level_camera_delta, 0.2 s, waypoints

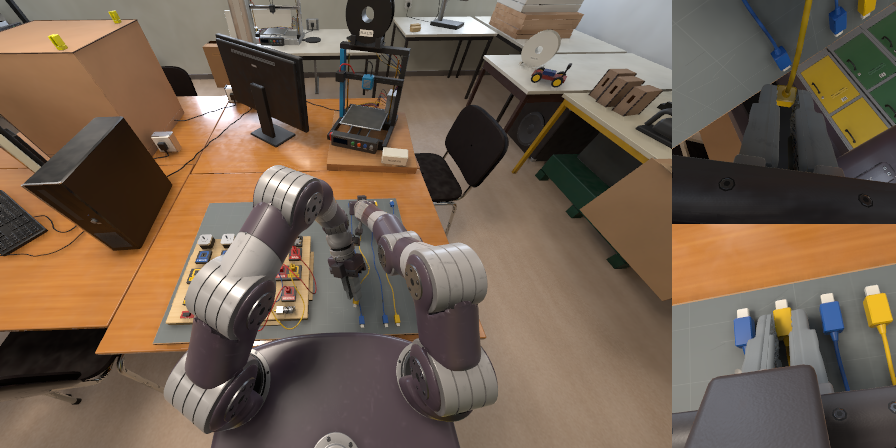R 96 729 676, -3 65 76, 100 0 3, 14. L 53 666 263, 25 76 -60, 75 -54 -38, 14. Base. Camera 761, 0 79 62, 100 0 0

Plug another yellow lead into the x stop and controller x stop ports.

R500498499499500500486 L499498500501500500486 B500500500
